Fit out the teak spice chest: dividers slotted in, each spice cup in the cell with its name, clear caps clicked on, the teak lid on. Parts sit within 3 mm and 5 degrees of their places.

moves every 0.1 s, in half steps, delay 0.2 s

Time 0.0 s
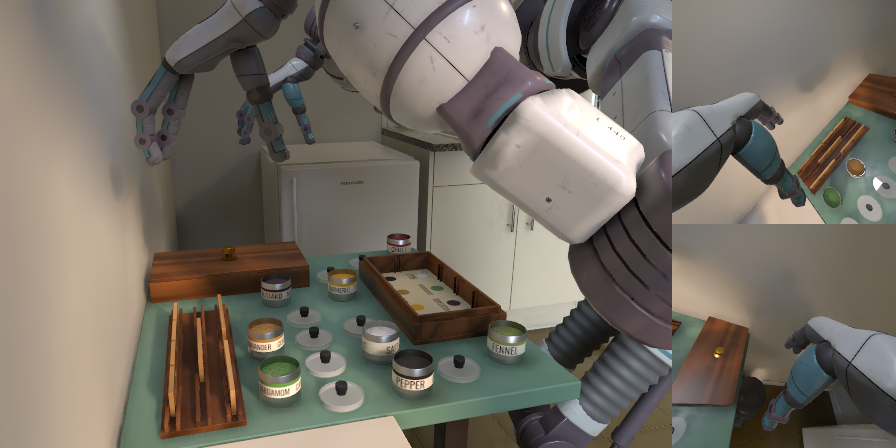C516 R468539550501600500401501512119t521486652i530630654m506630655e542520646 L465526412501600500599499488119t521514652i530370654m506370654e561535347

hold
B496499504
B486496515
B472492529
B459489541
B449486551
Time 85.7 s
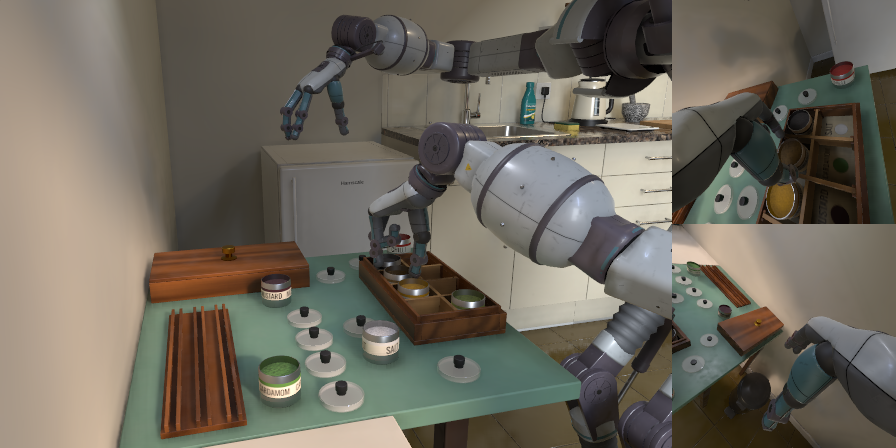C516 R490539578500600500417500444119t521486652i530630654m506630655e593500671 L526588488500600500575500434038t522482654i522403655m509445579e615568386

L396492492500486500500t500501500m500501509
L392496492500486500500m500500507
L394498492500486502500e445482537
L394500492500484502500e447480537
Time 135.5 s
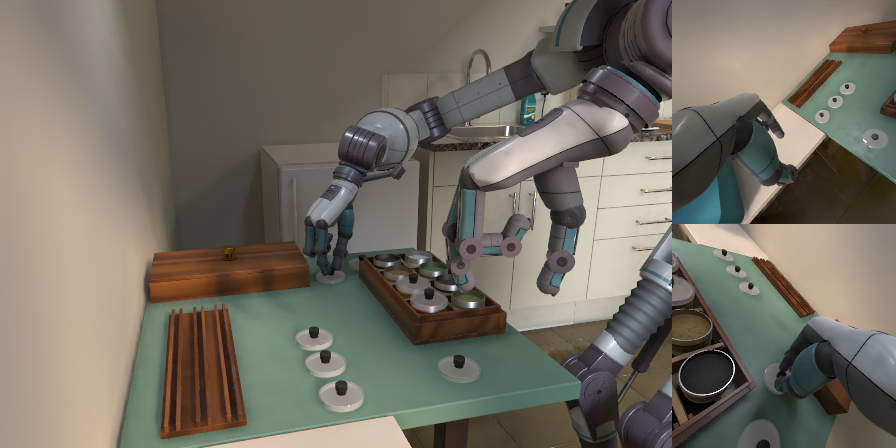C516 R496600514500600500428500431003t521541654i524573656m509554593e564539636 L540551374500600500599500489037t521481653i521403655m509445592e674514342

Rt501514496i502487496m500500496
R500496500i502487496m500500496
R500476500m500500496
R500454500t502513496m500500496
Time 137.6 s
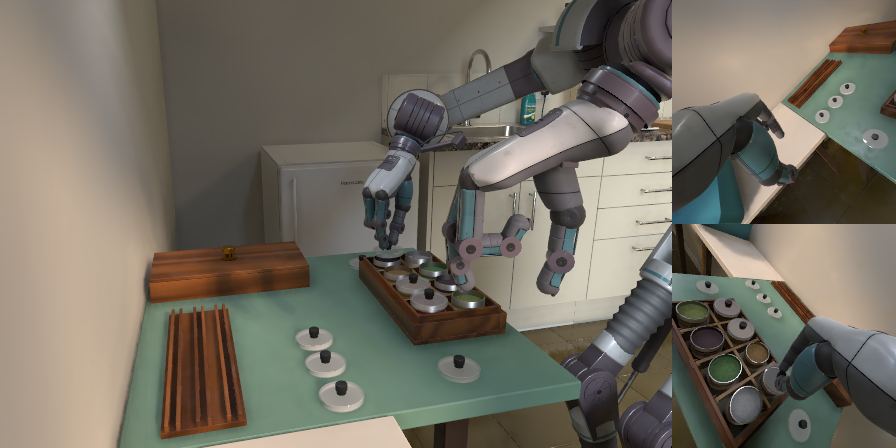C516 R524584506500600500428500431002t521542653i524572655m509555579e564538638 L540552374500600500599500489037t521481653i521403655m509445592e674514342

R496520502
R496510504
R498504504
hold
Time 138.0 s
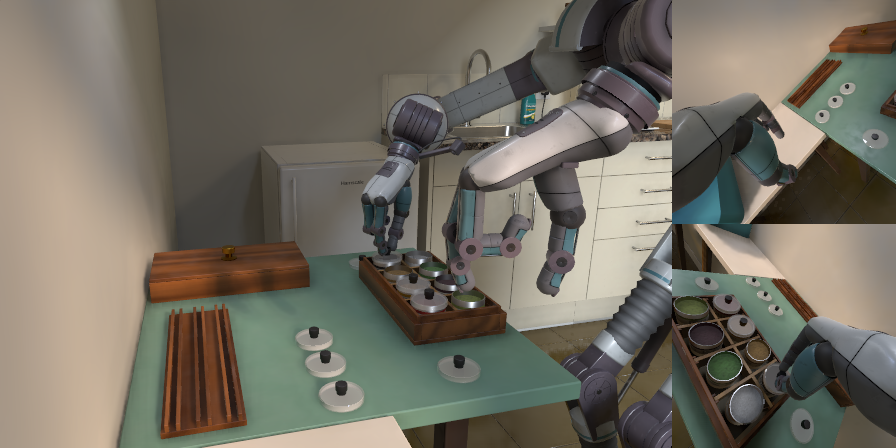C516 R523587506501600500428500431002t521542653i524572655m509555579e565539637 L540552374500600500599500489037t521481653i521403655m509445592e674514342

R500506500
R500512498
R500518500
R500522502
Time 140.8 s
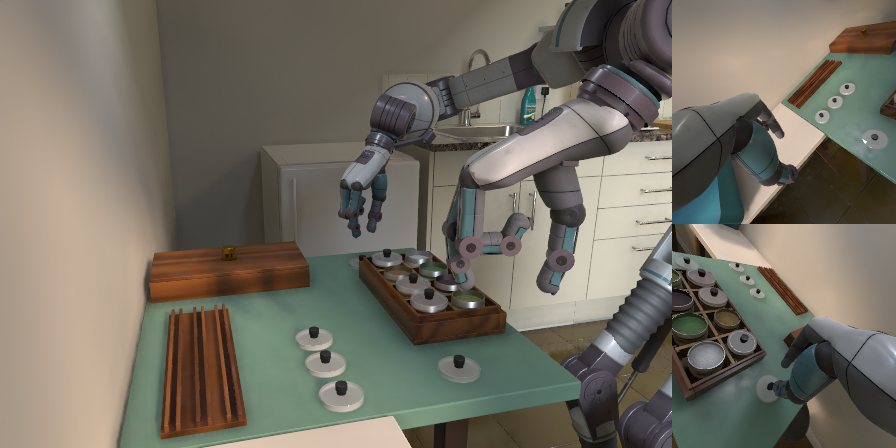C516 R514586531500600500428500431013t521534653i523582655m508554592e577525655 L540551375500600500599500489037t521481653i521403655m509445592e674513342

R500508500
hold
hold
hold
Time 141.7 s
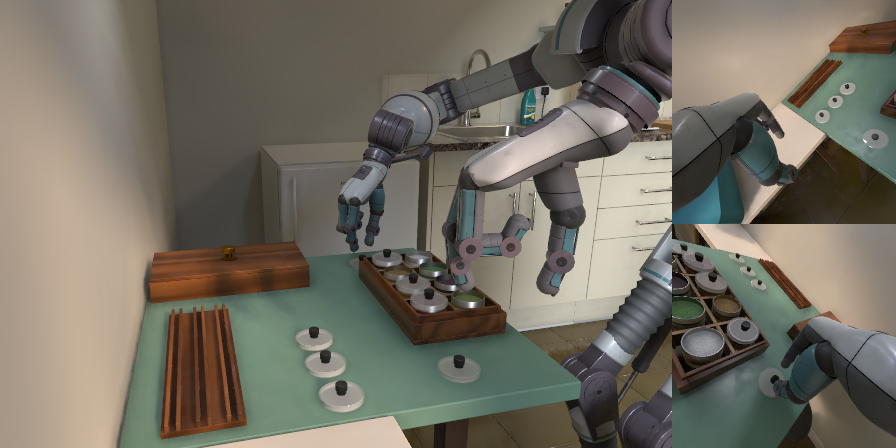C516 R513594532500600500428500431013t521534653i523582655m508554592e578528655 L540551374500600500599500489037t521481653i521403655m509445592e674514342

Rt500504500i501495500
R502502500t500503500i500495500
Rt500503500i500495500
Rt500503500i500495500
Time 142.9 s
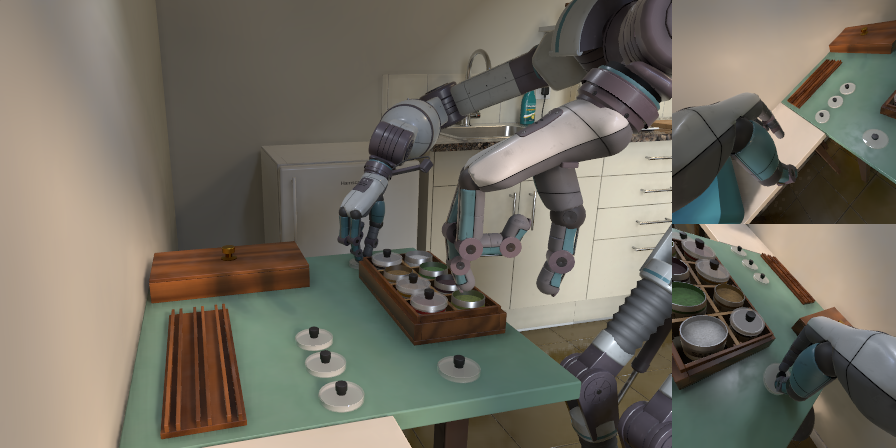C516 R513599532500600500428500431002t521540653i524571654m509554588e579530655 L540552374500600500599500489037t521481653i521403655m509445592e674514342

R526424478e486476498
R551444461m500500496e482496488
R571474445
R581494437
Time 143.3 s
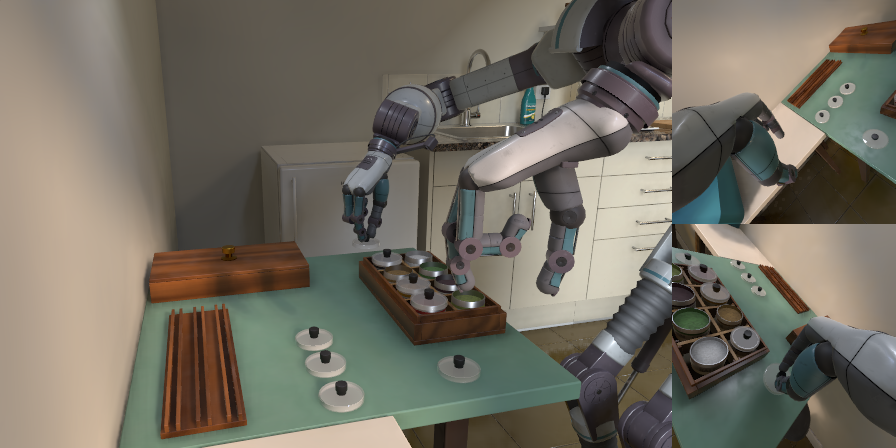C516 R516585530499600500428500431002t521541653i524571655m509554583e577525655 L540551374500600500599500489037t521481653i521403655m509445592e674513342

R579498435m500501498
R571502443
R557504455
R534506475
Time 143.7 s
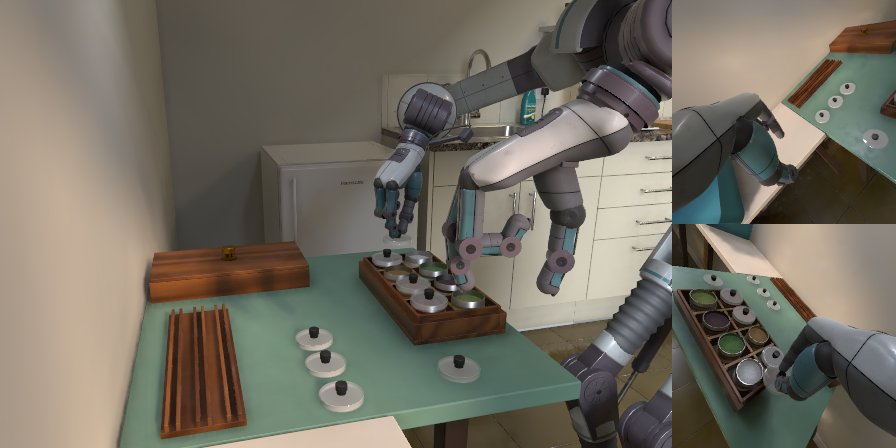C516 R532582517499600500428499431002t521541653i524571655m509555580e573532649 L540551374500600500599500489037t521481653i521403655m509445592e674514342

R514508490
R504506498500500498500
hold
hold
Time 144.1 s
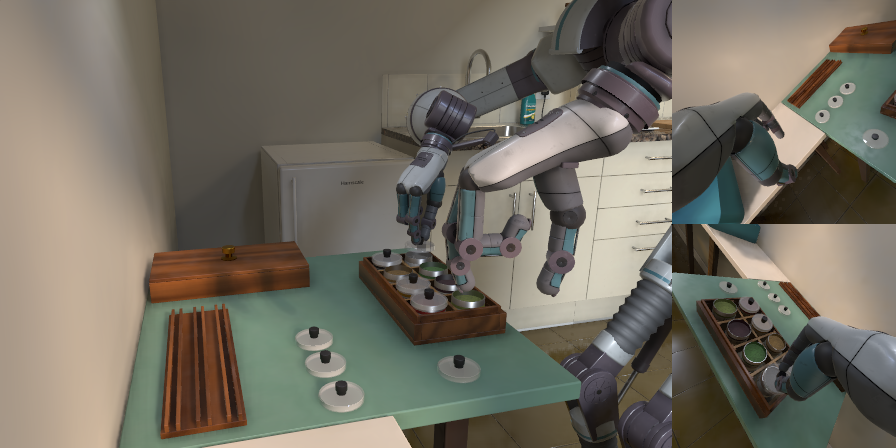C516 R540583511499600500428500431002t521541653i524571655m509556579e570538644 L540552374500600500599500489037t521481653i521403655m509445592e674514342

hold
hold
R496514498
R494524496e500504496
R498520498
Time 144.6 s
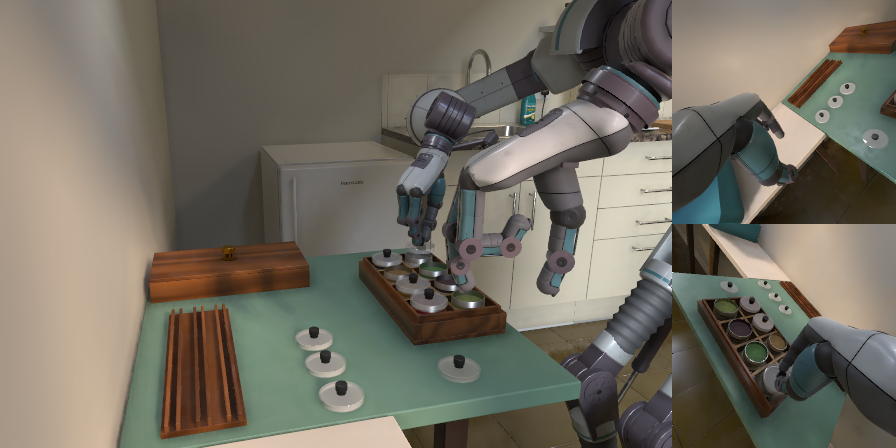C516 R541583511500600500428500431002t521541653i524571655m509556579e570538644 L540552374500600500599500489037t521481653i521403655m509445592e674514342

R502508504
R504504504
hold
R500506500
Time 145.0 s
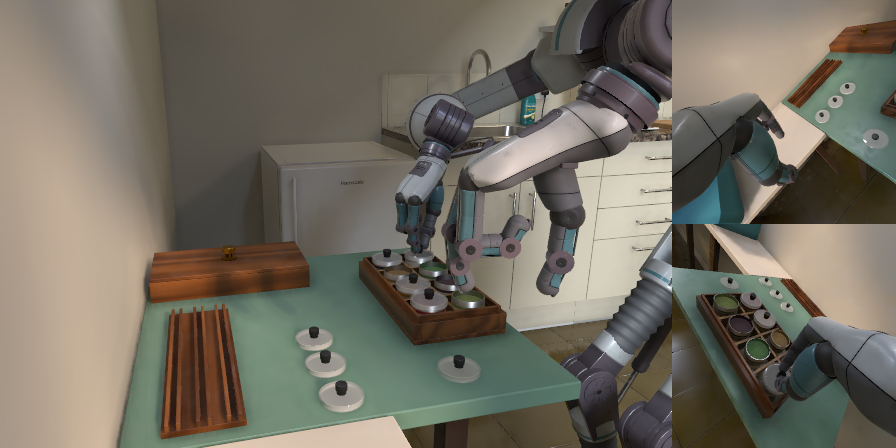C516 R540587511500600500428500431002t521541653i524571655m509556579e571538644 L540552374500600500599500489037t521481653i521403655m509445592e674514342

R498512498
R500518500
R502522502
hold
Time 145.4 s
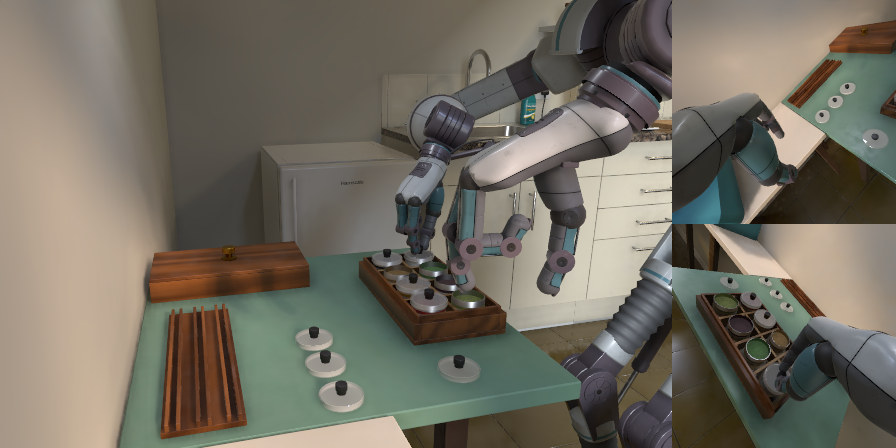C516 R540588510500600500428500431002t521541652i524571655m509556579e571539644 L540551374500600500599500489037t521481653i521403655m509445592e674513342

hold
R500514502
R500508502t501509498i502490497
R500502502t500503499i500497499
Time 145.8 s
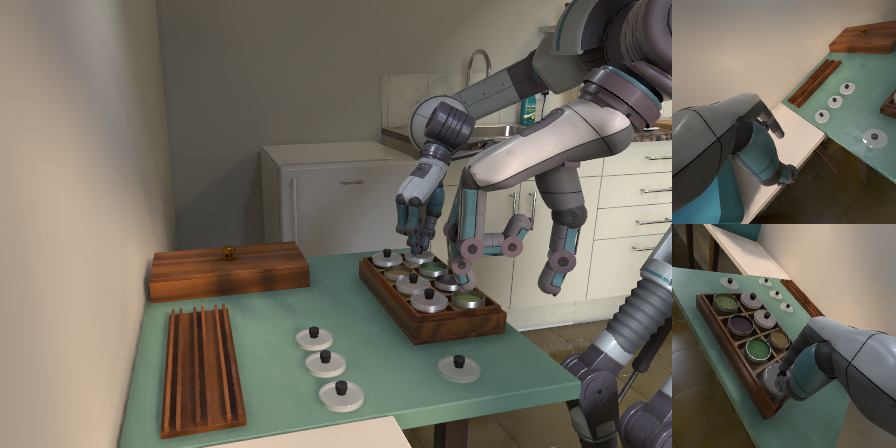C516 R540588510500600499428499431002t521541652i524571655m509556579e571539644 L540552374500600500599500489037t521481653i521403655m509445592e674514342

R502496500t500499500i499500500
Ri500501500
R500498500
Rt500499500i500501500
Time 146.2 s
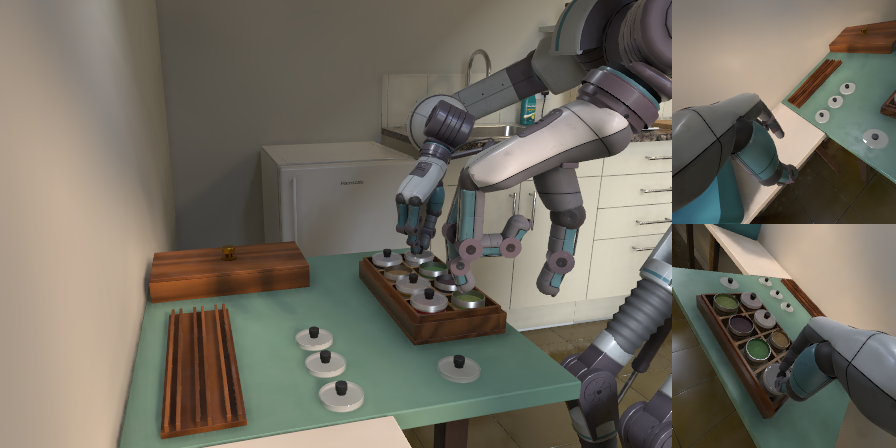C516 R540587510500600500428500431004t521540653i524573655m509556579e571539644 L540552374500600500599500489037t521481653i521403655m509445592e674514342

Rt500497500i499503500
Rt501494500i499508499m500500502
Rt500495500i499507500m500496505
Rt500497500m500499508
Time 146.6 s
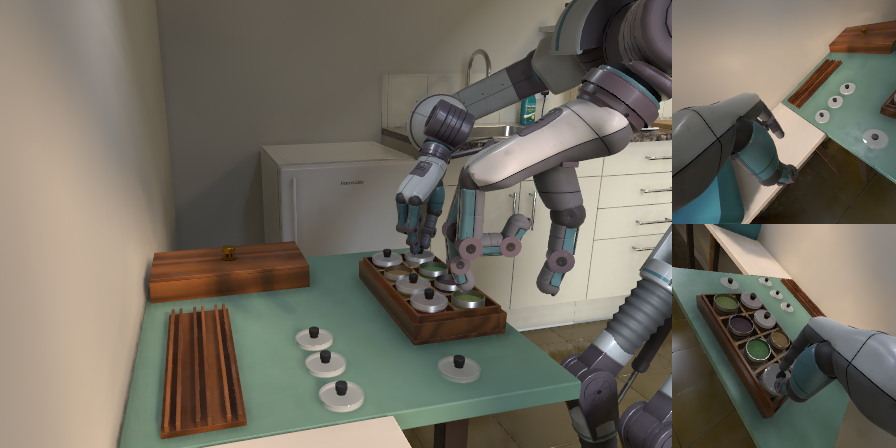C516 R540587510500600500428500431008t521537653i524575655m509556579e571539644 L540551374500600500599500489037t521481653i521403655m509445592e674514342

R498496500t500500501m500500505
R496474494m500500503
R486456484500502500500t500501500m500500503
R465464455500510500500
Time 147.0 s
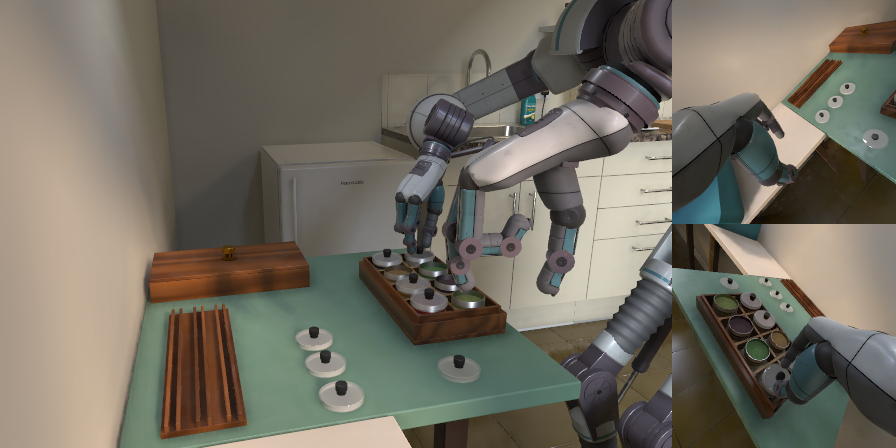C516 R540586510500600500428500431014t521534653i523581655m509554586e571539644 L540551374500600500599500489037t521481653i521403655m509445592e674514342

R445480431502518500500m500500503e437526413
R435492417502520500500m500500503e434530399
R431496415500520500500m500500503e444530397
R435500417500520500500m500501502e452530397
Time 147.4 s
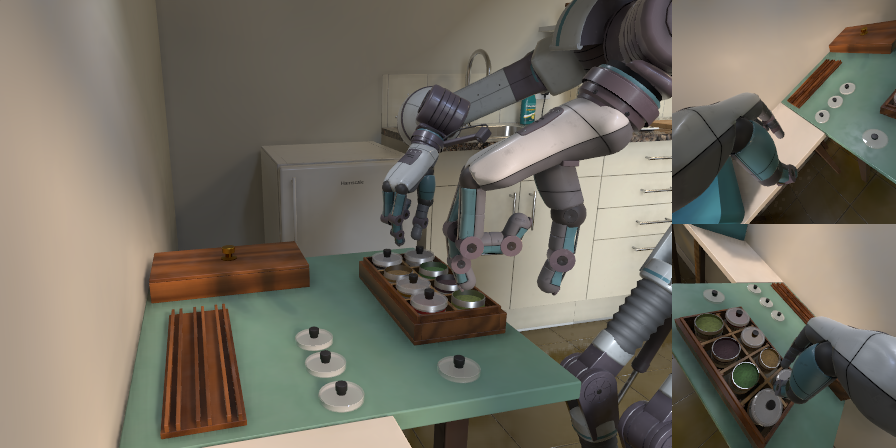C516 R531579499500600500422501438012t521535653i523581655m509553590e562541633 L540551374500600500599500489037t521481653i521403655m509445592e674514342

R435498419500520502500m500501502e456522397
R435500417500520504500e460516399
R435500415500520504500e464512399
R433500417500520502500e468508399
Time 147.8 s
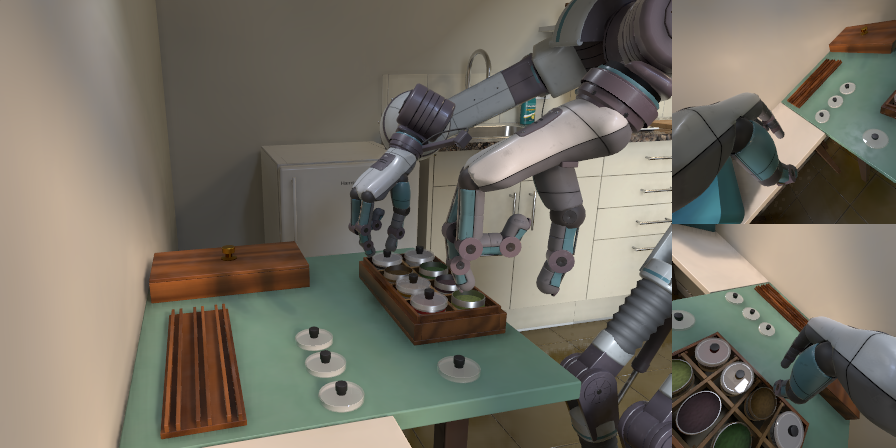C516 R517579482501600500413501450013t521535653i523581655m509554593e550547610 L540551374500600500599500489037t521481653i521403655m509445592e674514342

R433500417500520502500e472506400
R433500417498520502500e476502400
R435506417498520504500e482500400
R437520421500520504500e488500404
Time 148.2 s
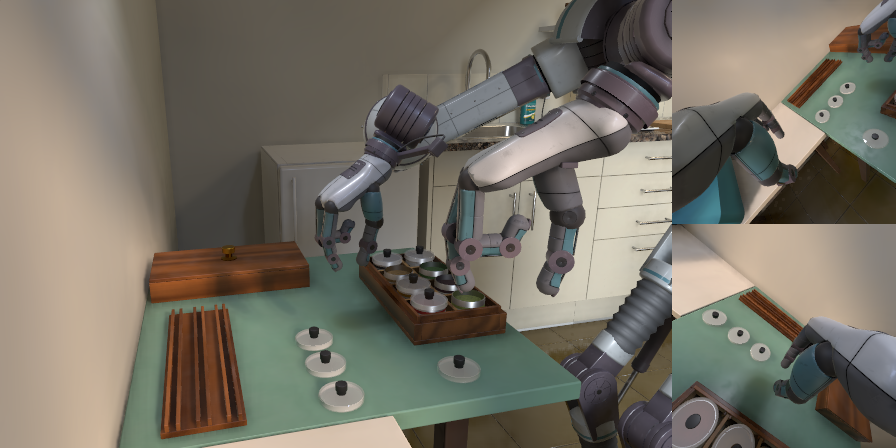C516 R502579463501600501407501463013t521535653i523581655m509554593e543548588 L540552374500600500599500489037t521481653i521403655m509445592e674514342

R445536431500516502500
R465556457
R484562484498504504500
R498546500
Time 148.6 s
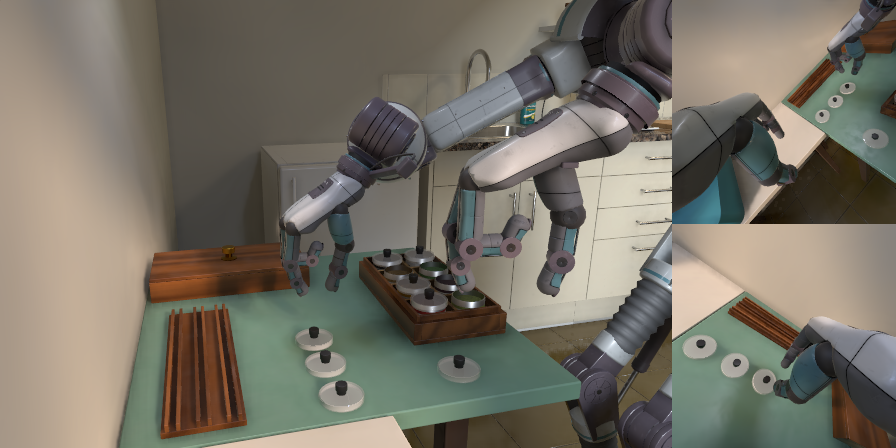C516 R490585448502600501403502476013t521535653i523581655m509554593e540548567 L540552374500600500599500489037t521481653i521403655m509445592e674514342

R500524504
R500508502
hold
hold
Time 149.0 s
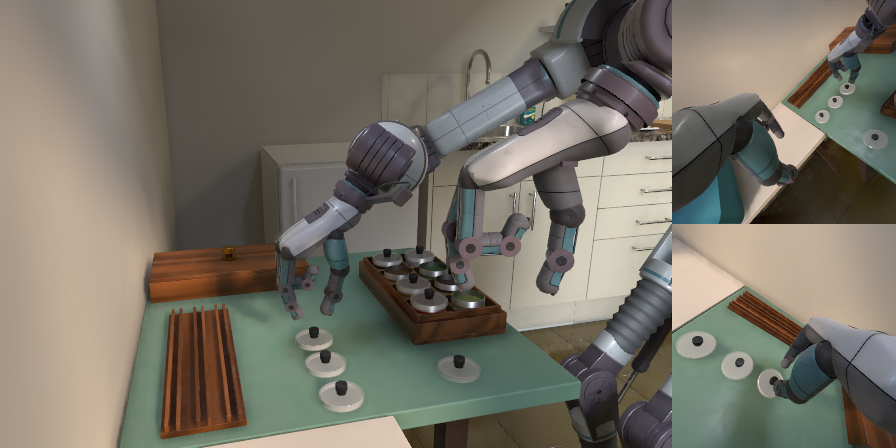C516 R489593447500600500403500477013t521535653i523581655m509554593e542552565 L540551375500600500599500489037t521481653i521403655m509445592e674514342

hold
hold
R500520500e502502502
R500540500t500501500i500498500e506508502
R502540500t500504500i501494500
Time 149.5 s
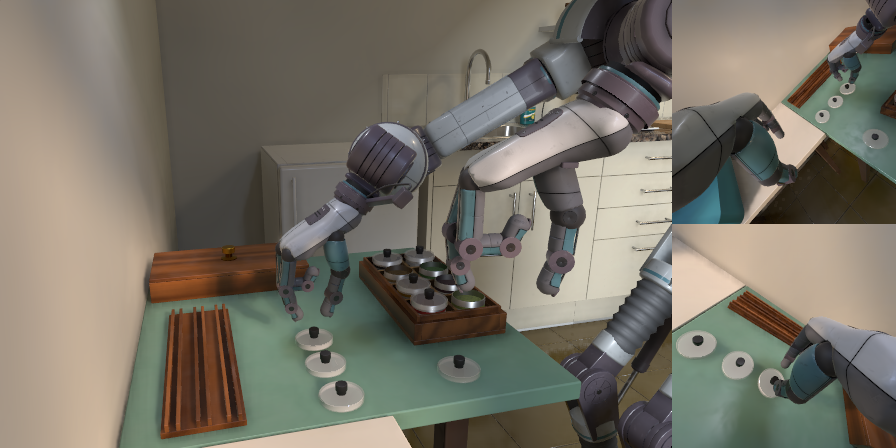C516 R489593447500600500403500477013t521535653i523581655m509554593e542553565 L540552374500600500599500489037t521481653i521403655m509445592e674514342

R502524500500498500500
R500510500t500504500i501494500
Rt500504500i500495500
Rt500504500i501494500
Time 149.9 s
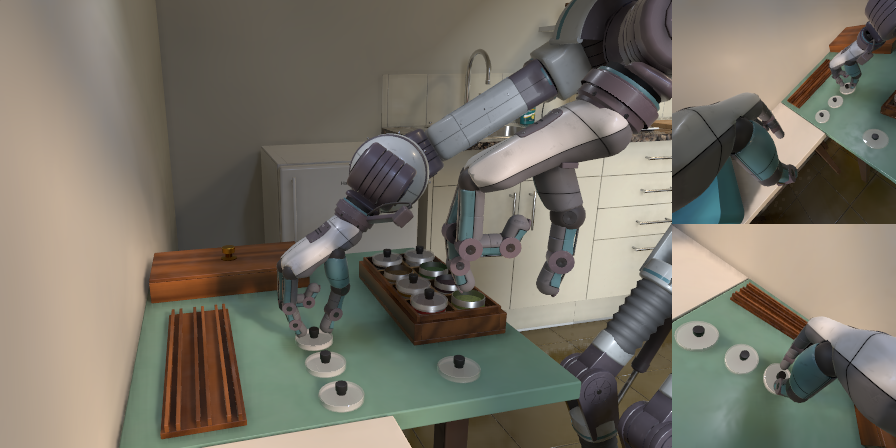C516 R490600447500600500403500476008t521538653i524577655m509554593e544555565 L540552374500600500599500489037t521481653i521403655m509445592e674513342

Rt500499500i501494500
Rt500502499i500496499
Rt501508498i501492497m500500497
Rt501515496i502489495m500499496
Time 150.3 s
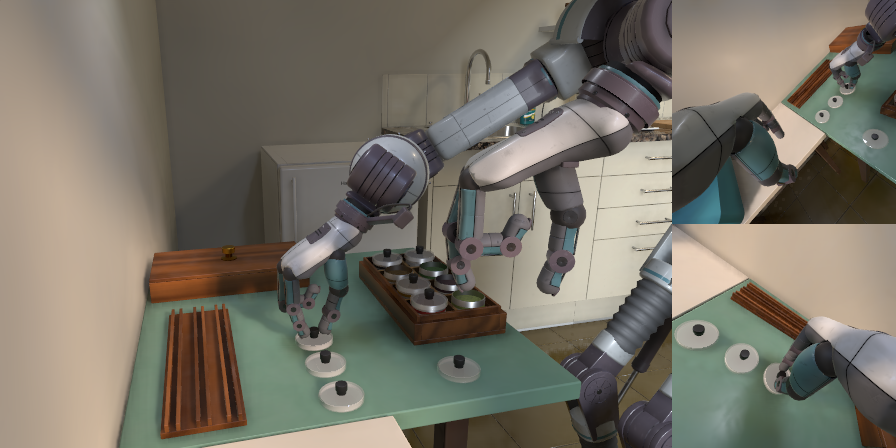C516 R489600447500600500403500476004t521539653i524572656m509554593e544555566 L540551374500600500599500489037t521481653i521403655m509445592e674513342

Rt501516496i502487495m500499496
R498496500m500500496
R498474500t502514496m500500496
R502448502m500500496
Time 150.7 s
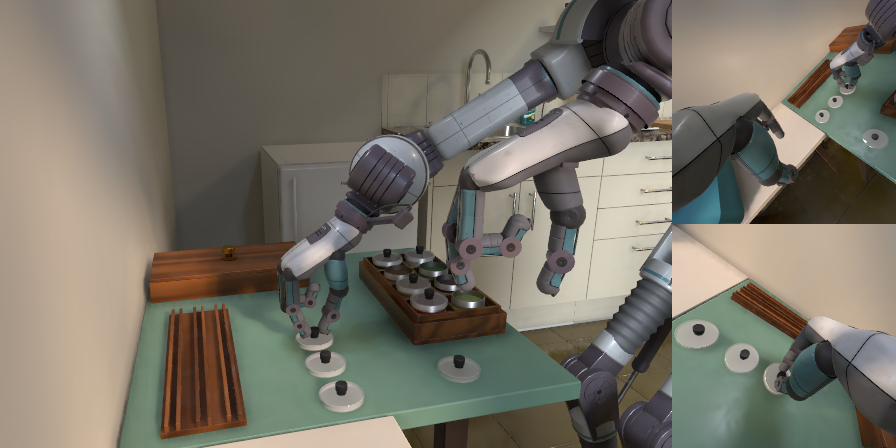C516 R489600447500600500403500476001t521541653i524571655m509554589e544555566 L540552374500600500599500489037t521481653i521403655m509445592e674513342

R510426510m500500496
R524422522e484472520
R541442545m500500496e491484546
R559470565e505500566
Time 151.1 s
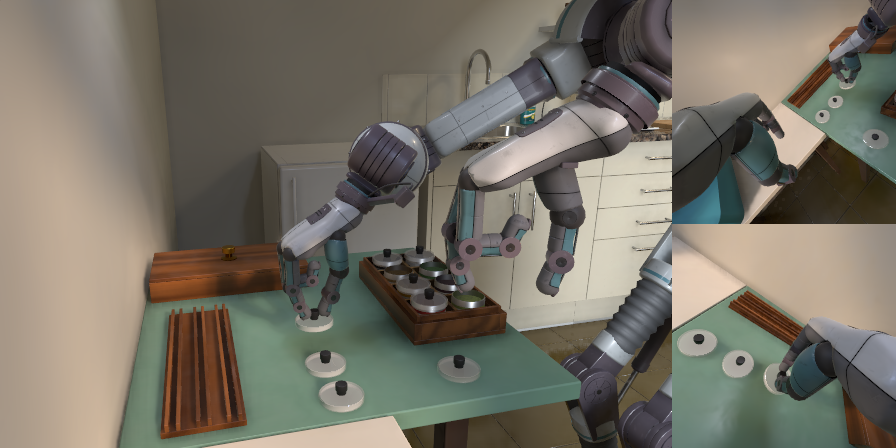C516 R490591448500600500403500476001t521541653i524571655m509554584e542552566 L540552374500600500599500489037t521481653i521403655m509445592e674513342

R569492577e517512576
R569496579m500501498e521512578
R571504579e525512576
R571502577e525508576
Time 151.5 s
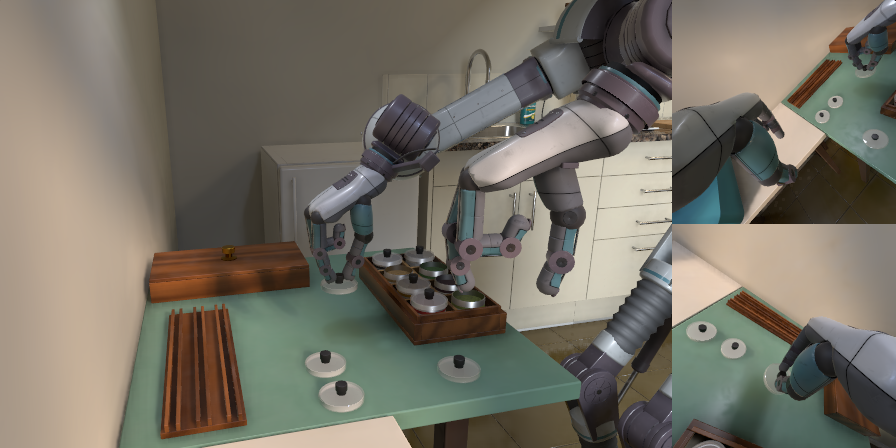C516 R501582460499600499403499476001t521541653i524571655m509554581e543551580 L540551374500600500599500489037t521481653i521403655m509445592e674513342

R571504577e527506574
R569504577e529504572
R559506567e527502564
R547506553e523500550
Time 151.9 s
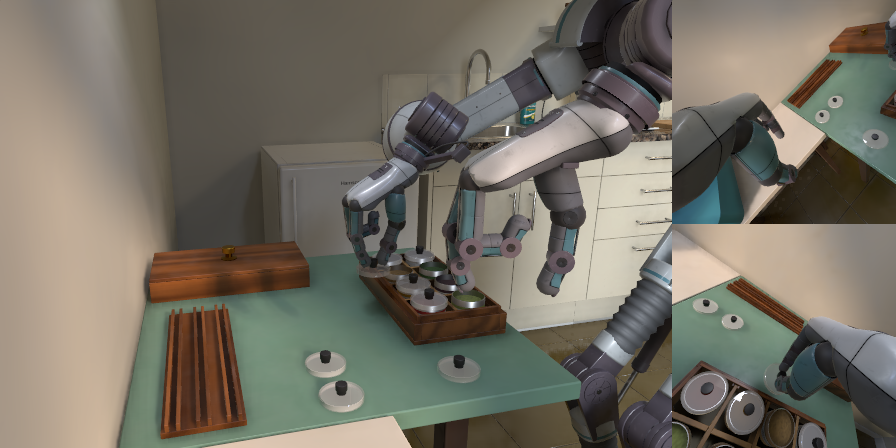C516 R516582477499600499403499476002t521541653i524571655m509555579e548553597 L540552374500600500599500489037t521481653i521403655m509445592e674514342

R529508532
R512508514
R504508502
hold
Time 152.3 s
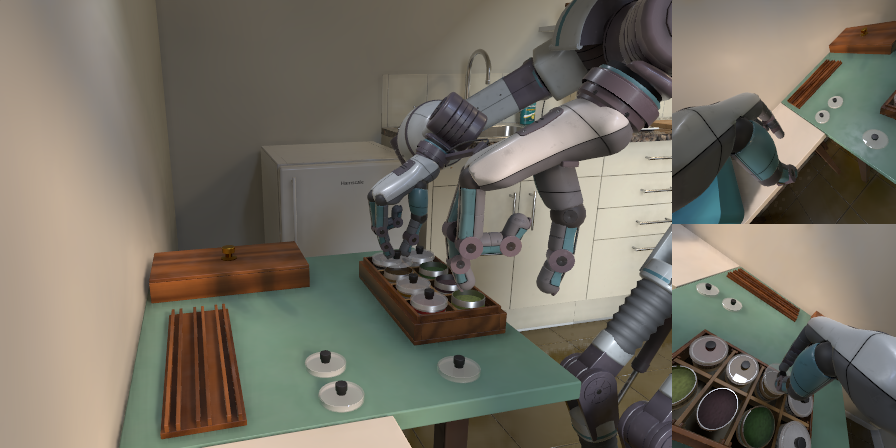C516 R527583489499600499403499476002t521541653i524571655m509555579e554553609 L540551374500600500599500489037t521481653i521403655m509445592e674513342

hold
hold
hold
R500514500
R500526500t503514496m500501499
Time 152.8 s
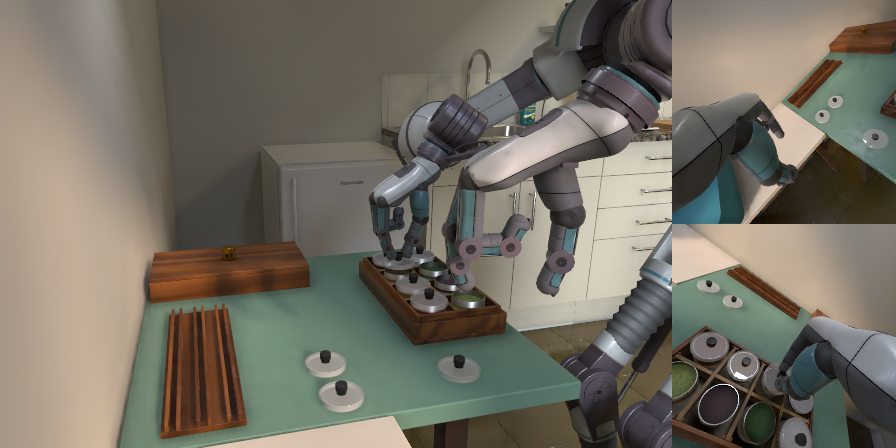C516 R527584489500600500403500476002t521541653i524571655m509555579e554554609 L540552374500600500599500489037t521481653i521403655m509445592e674514342

R504522502
R504508504
R504502504
R502502502
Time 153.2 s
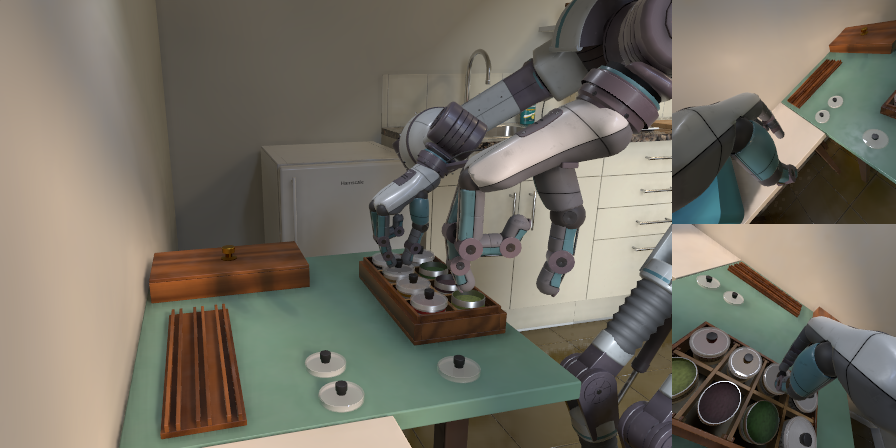C516 R527587489500600500403500476002t521541653i524571655m509556578e555555609 L540552374500600500599500489037t521481653i521403655m509445592e674514342

R500506500
R498512498
R500518498
R500524500
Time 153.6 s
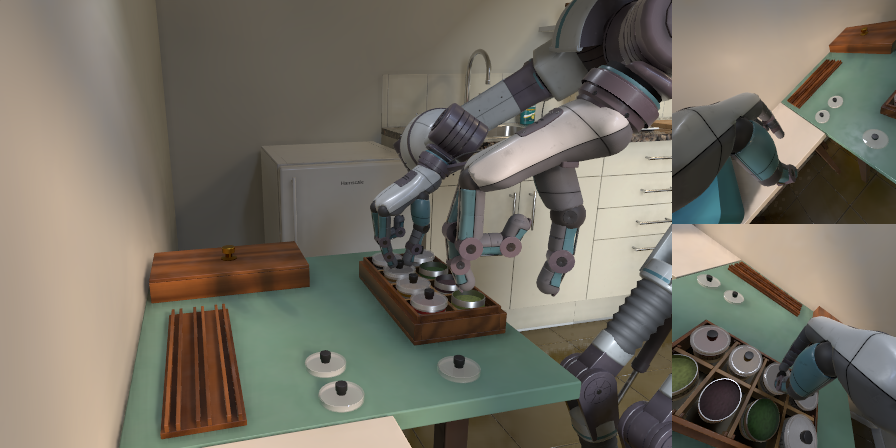C516 R528588490500600500403500476002t522541653i524571655m509556578e556556610 L540551374500600500599500489037t521481653i521403655m509445592e674514342

Rt501513496i502486495
hold
R500516500
R500510500t501510498i502489497
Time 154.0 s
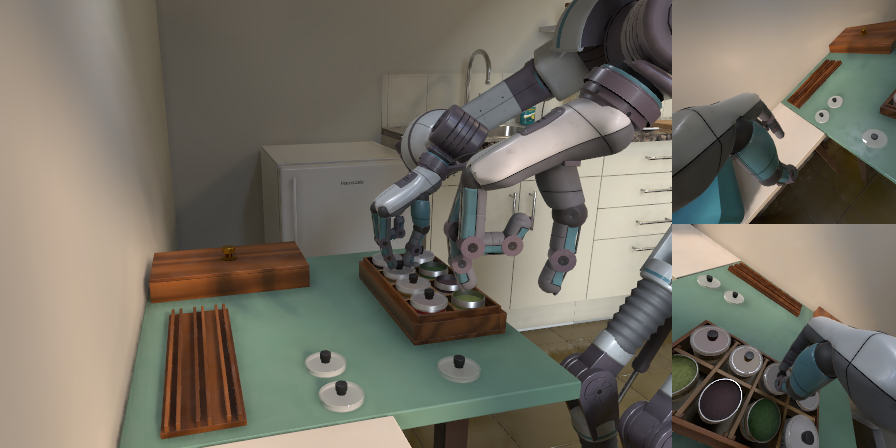C516 R528588490499600499403499476002t521541653i524571655m509556578e556556610 L540551375500600500599500489037t521481653i521403655m509445592e674513342

R500504500t500504499i500496499e496494500
R500498500t500499500i500501500
hold
Ri500501500
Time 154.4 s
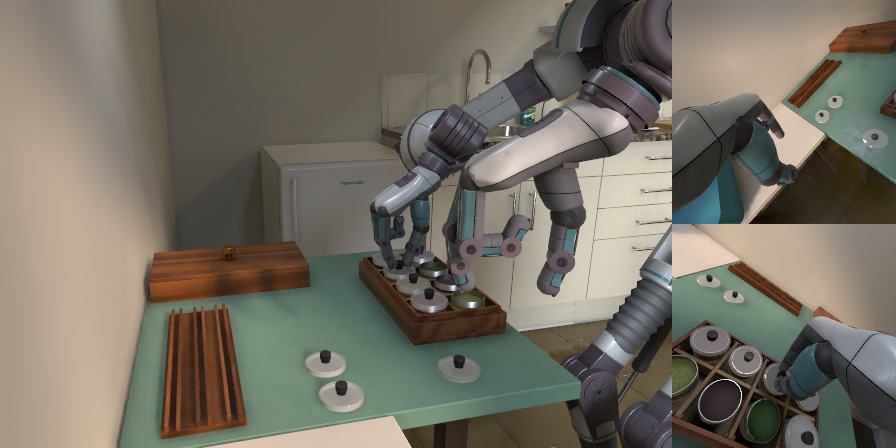C516 R528588490500600500403500476003t521540653i524571655m509556578e556555610 L540552374500600500599500489037t521481653i521403655m509445592e674514342

Rt500499500i500501500
Rt500497500i499503500
Rt501493500i499509499m500498503
Rt500495500i499508500m500499505
Rt500498500i499505500m500499510
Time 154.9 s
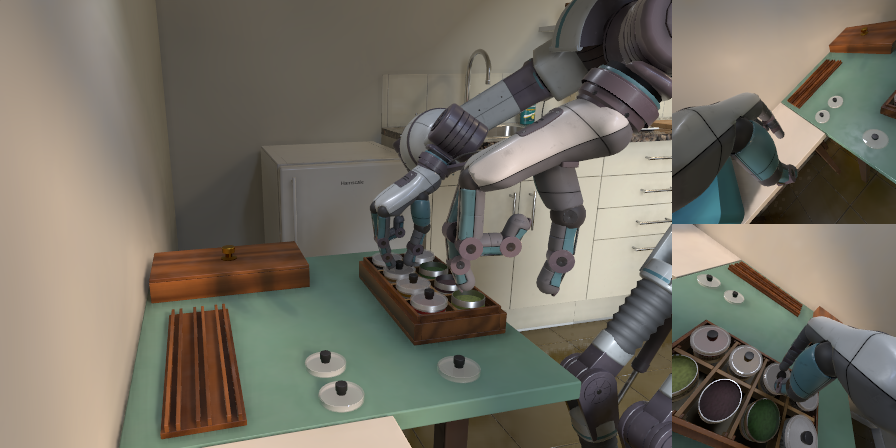C516 R528588490500600500403500476008t521537653i524575655m509556578e556555610 L540551374500600500599500489037t521481653i521403655m509445592e674513342

R500496500t500501500
R496476494m500500504
R490456484m499500503
R475460454
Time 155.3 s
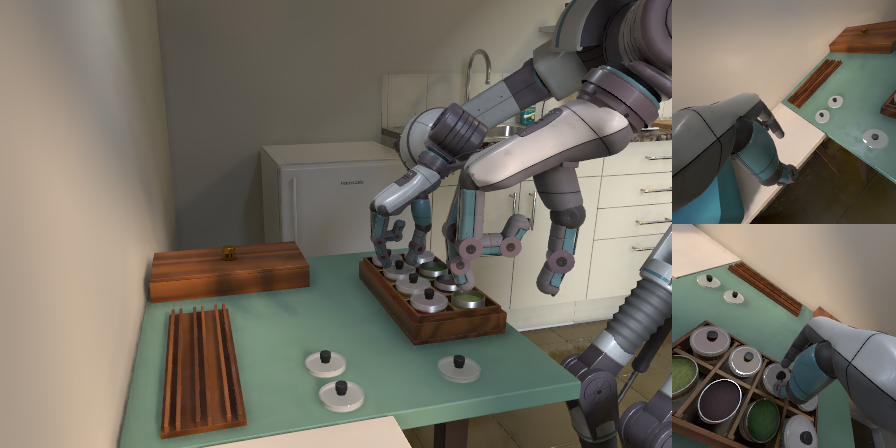C516 R528587490500600500403500476014t521534653i523581655m509554588e555555610 L540551374500600500599500489037t521481653i521403655m509445592e674513342

R459478423m500500503e461494419
R451490407m500500503e461494405
R447496407e467496407
R449500407e475496410
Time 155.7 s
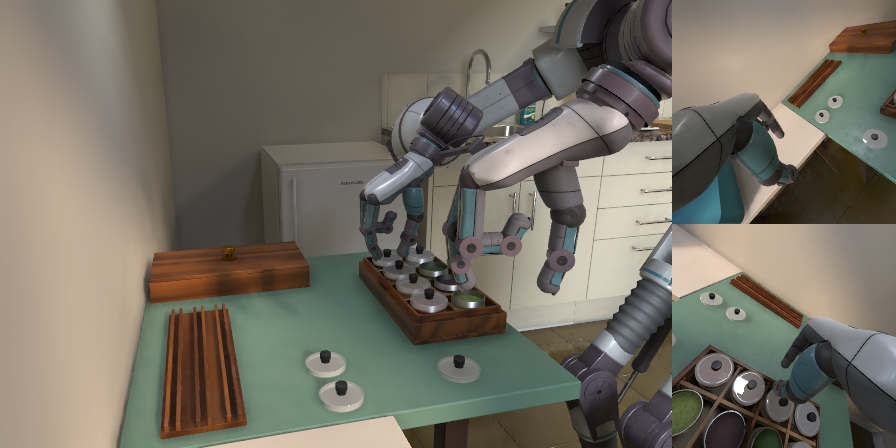C516 R521580478500600500403500476013t521534653i523582655m509554591e549553599 L540551374500600500599500489037t521481653i521403655m509445592e674514342

R451500407e479494410
R449498407e481490412
R449500409e483488412
R449500407e487486412
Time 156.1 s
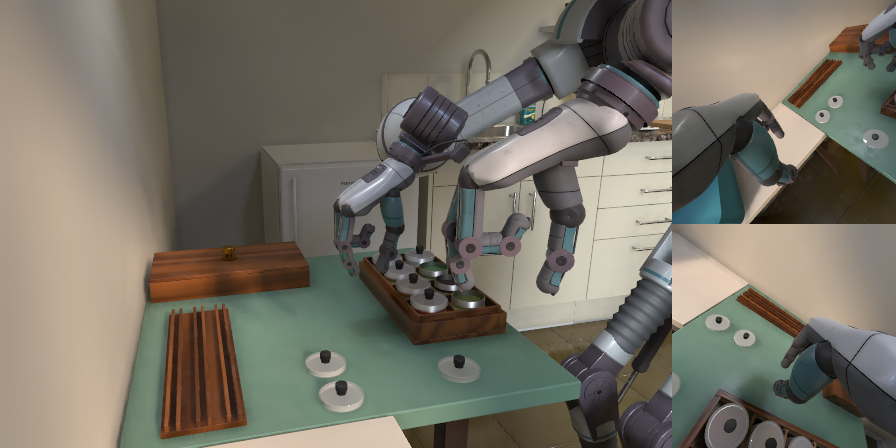C516 R510580457501600501403501476013t521534653i523582655m508554593e543552578 L540551374500600500599500489037t521481653i521403655m509445592e674513342

R449504409e491486412
R451518411e499490416
R455534421e505496426
R471552450e511510456
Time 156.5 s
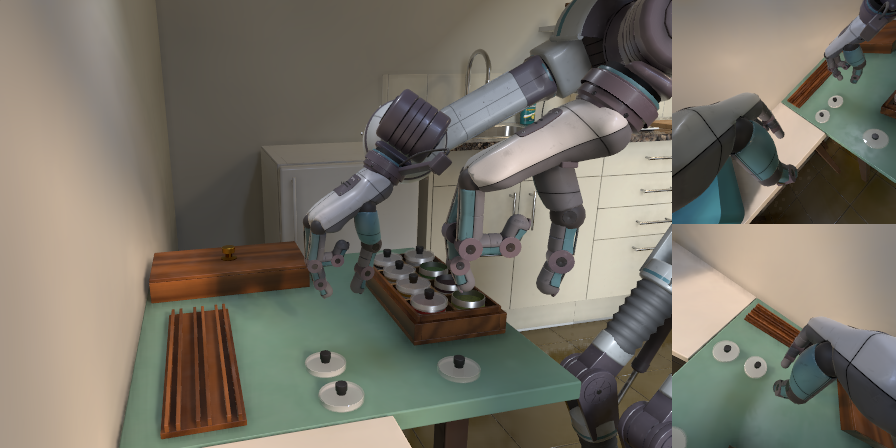C516 R499581437501600501403501476013t521534653i523582655m508554593e540549558 L540552374500600500599500489037t521481653i521403655m509445592e674514342

R488562480e514522486
R496548498e512522502
R498524502e506512506
R500512502
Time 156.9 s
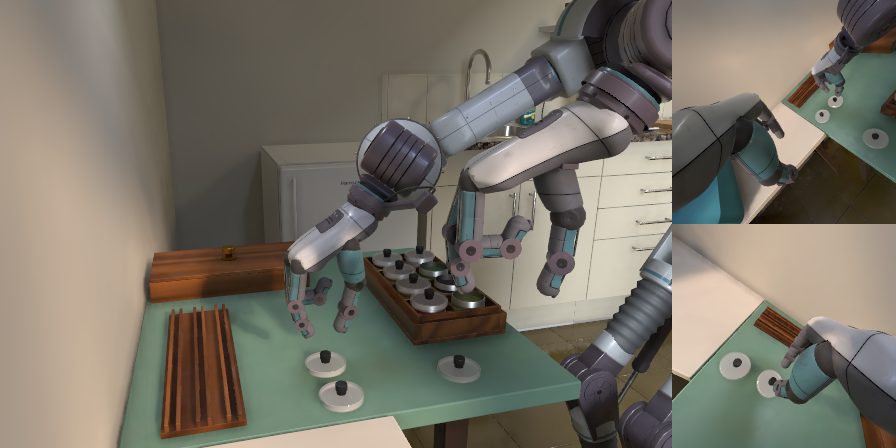C516 R494591428501600501403501476013t521534653i523582655m508554593e542549547 L540552374500600500599500489037t521481653i521403655m509445592e674514342

hold
hold
hold
R500500502
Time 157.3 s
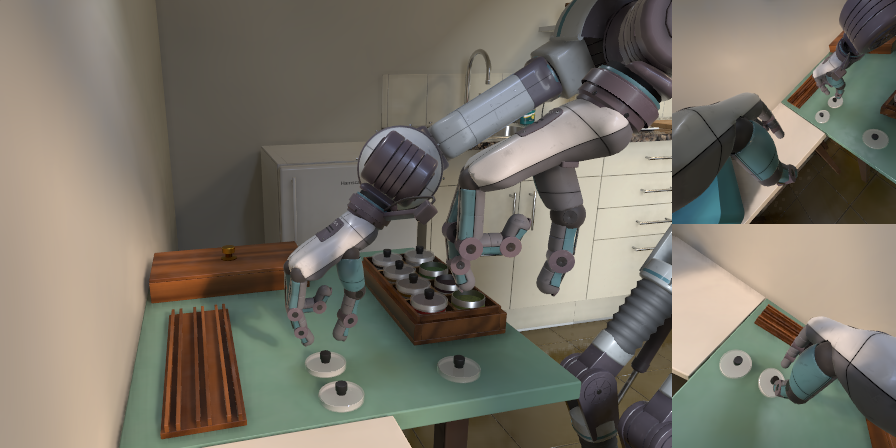C516 R494593428500600500403500476013t521534653i523582655m508554593e543551547 L540551374500600500599500489037t521481653i521403655m509445592e674513342

hold
hold
hold
R500520500
R500536502t500501500i500498500
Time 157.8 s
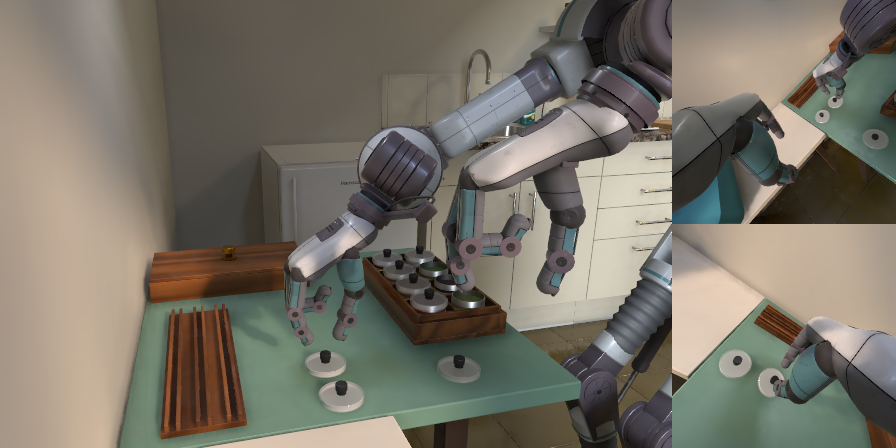C516 R494593428500600500403500476013t521534653i523582655m508554593e543551548 L540551374500600500599500489037t521481653i521403655m509445592e674513342

R500536502t500505500i501495500
R500522502
Rt500504500i501495500
Rt500504500i500495500
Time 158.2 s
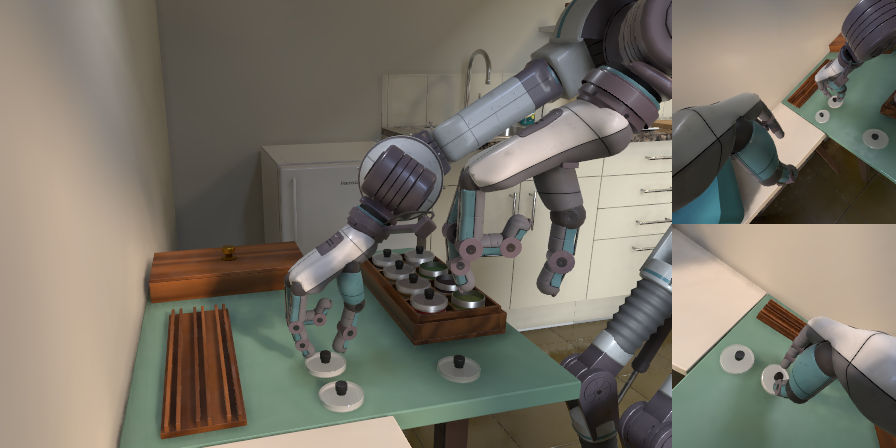C516 R494599429500600500403500476011t522536653i523580655m508554593e544554548 L540552374500600500599500489037t521481653i521403655m509445592e674514342

Rt500504500i500495500
Rt500504500i501495500
Rt500502499i501497499
Rt500507498i501492497m500500497
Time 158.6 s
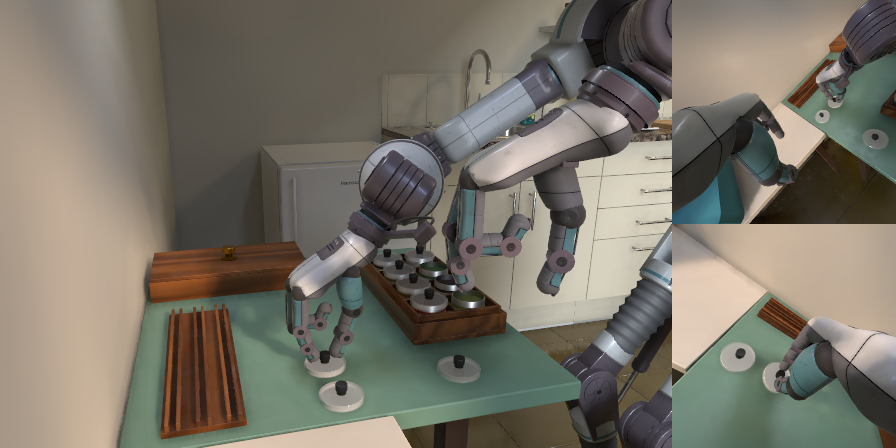C516 R494600429500600500403500476003t522541653i524574655m508554593e544554548 L540551374500600500599500489037t521481653i521403655m509445592e674513342

Rt501513496i502487495m500499496
Rt502514496m500500496
R500496500t502514496i502487496m500500496
R500474500m500500496
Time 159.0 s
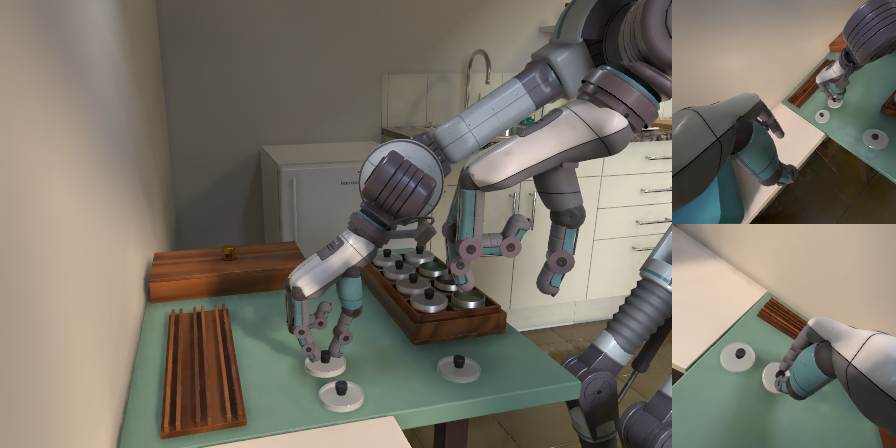C516 R494600429500600500403500476001t521541653i524572654m508554590e544554548 L540552374500600500599500489037t521481653i521403655m509445592e674513342

R500446500m500500496e486476498
R506420502m500500496e480466500
R516412508e480466504
R546432525m500500496e490486520
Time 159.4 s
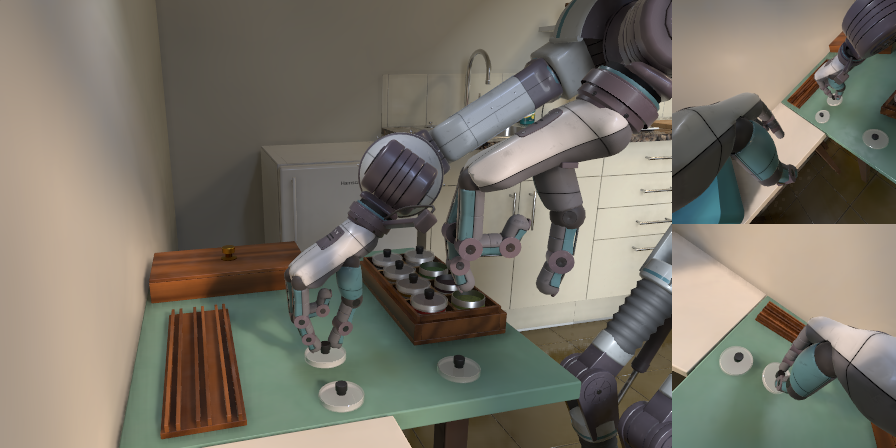C516 R494594429500600500403500476001t521542653i524572655m508554585e543552548 L540552374500600500599500489037t521481653i521403655m509445592e674513342

R573460541e499506536
R589486549e507520544
R593496549m500501498e509524542
R595502549e513526538
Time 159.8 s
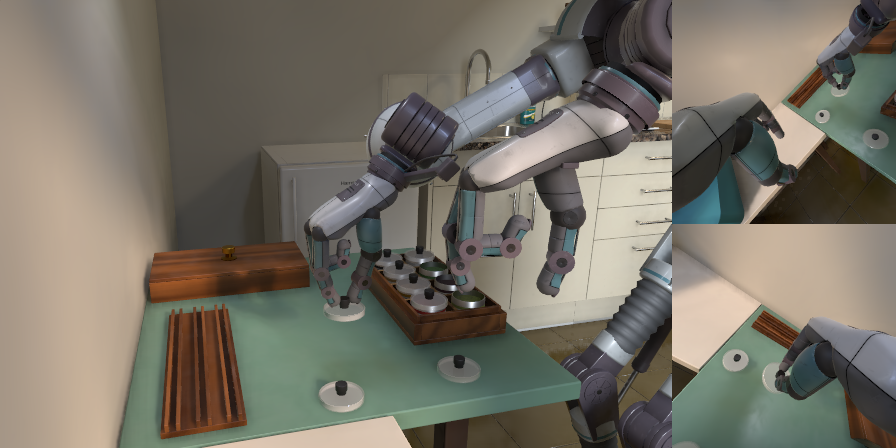C516 R503580433499600500403499476001t521542653i524572655m509554581e541549553 L540552374500600500599500489037t521481653i521403655m509445592e674513342

R595504551e515526536
R593502549e515522532
R595504551e516524528
R595504549e518524526
